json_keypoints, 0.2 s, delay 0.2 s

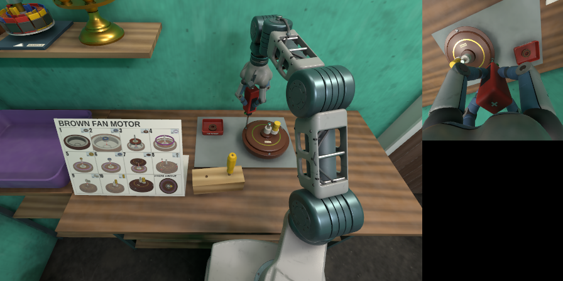R 651 121 1046, 1 0 -100, 83 56 1, 34, tips 0 -25 156, 28 0 156, 0 28 156, -26 0 157. Base. Head 9 51. Camera 14 175 1555, 62 10 -78, 16 -99 0
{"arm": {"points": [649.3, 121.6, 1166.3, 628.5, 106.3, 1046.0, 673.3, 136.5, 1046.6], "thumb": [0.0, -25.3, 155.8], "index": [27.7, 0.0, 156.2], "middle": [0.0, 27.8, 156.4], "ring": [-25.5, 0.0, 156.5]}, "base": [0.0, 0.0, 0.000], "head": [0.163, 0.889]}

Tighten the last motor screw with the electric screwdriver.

{"arm": {"points": [650.2, 121.5, 1161.3, 634.2, 110.5, 1041.3, 666.7, 132.3, 1041.4], "thumb": [0.0, 14.3, 128.3], "index": [-26.0, 0.0, 108.6], "middle": [0.0, -27.3, 108.3], "ring": [27.2, 0.0, 107.8]}, "head": [0.161, 0.888]}
